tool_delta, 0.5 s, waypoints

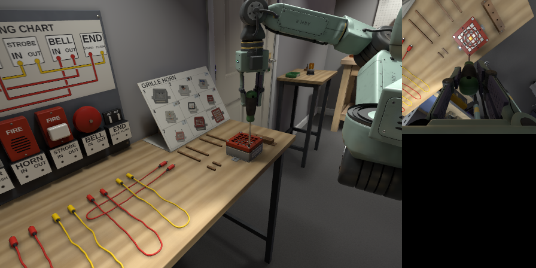R 143 218 680, 0 100 -1, 99 0 15, 31. Base. Camera 449, -3 44 90, 100 6 0

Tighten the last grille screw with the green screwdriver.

R500503503501500638491
